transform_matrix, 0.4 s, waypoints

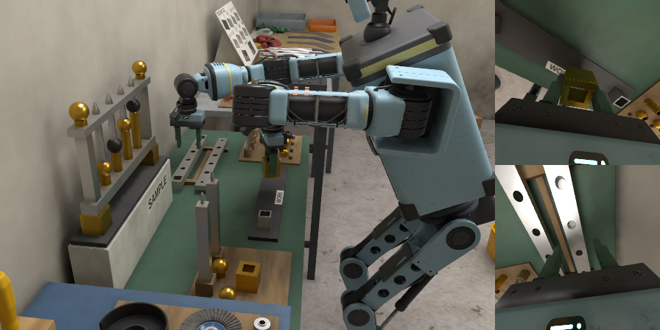R 680 -165 73, 0 -1 -100, 100 1 0, 58. L 380 1 90, 0 0 -100, 33 -95 0, 48. Base. Camera 264 1279 718, 13 -89 -44, -99 -15 0
right matrix: -0.010 1.000 0.002 0.680 1.000 0.010 -0.008 -0.165 -0.008 0.002 -1.000 0.073; gripper: 0.058
left matrix: 0.945 0.327 -0.002 0.380 0.327 -0.945 0.004 0.001 0.000 -0.005 -1.000 0.090; gripper: 0.048
base: 0.000 0.000 0.000

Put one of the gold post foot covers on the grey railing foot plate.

right matrix: -0.010 1.000 0.003 0.680 1.000 0.010 -0.008 -0.166 -0.008 0.003 -1.000 0.073
left matrix: 1.000 0.014 0.003 0.378 0.014 -1.000 -0.005 -0.137 0.003 0.005 -1.000 0.090; gripper: 0.038
